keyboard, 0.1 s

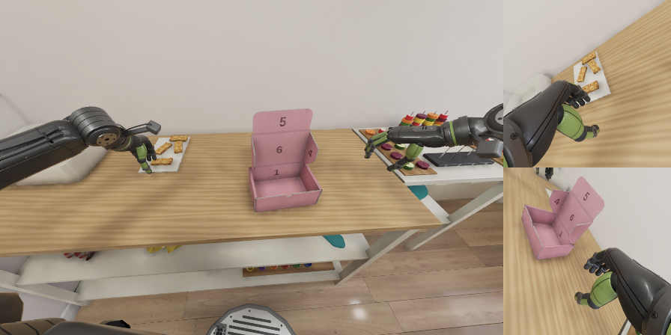R 379 323 376, -16 98 14, -73 -21 65, 51, tips 15 14 124, 21 80 125, 4 80 125, -13 80 122, -28 83 109. L -341 374 422, 0 100 0, 26 0 -96, 51, tips 15 -13 124, 21 -80 126, 4 -80 126, -13 -80 122, -27 -82 109. Base. Head 8 43. Camera 497, 0 68 73, 100 0 0

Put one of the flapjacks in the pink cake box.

L> x1 B 1 27 -2.3
